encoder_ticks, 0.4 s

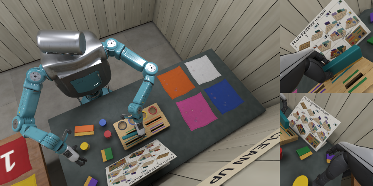R joints 56 44 -38 104 54 -78 33, 562 -221 974, -3 18 -98, 99 17 0, 95, tips 15 -8 124, 21 101 126, 4 103 126. L joints 89 36 -86 91 52 -67 60, 613 166 944, -1 -1 -100, -100 3 1, 14, tips 16 -31 124, 26 -59 126, 4 -62 125. Torso joints 295. Base. Camera 761 25 2016, -34 24 -91, 48 88 6
2687,2548,1620,3230,2659,1160,2426,95,15,-8,124,21,101,126,4,103,126,3055,2458,1065,3079,2640,1283,2729,14,16,-31,124,26,-59,126,4,-62,125,295,0,0,2048

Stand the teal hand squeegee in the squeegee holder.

2662,2581,1614,3255,2618,1258,2318,95,15,-9,124,21,102,126,4,103,126,3039,2430,1040,3007,2630,1338,2717,0,20,-66,108,20,-37,116,4,-51,121,294,0,0,2048
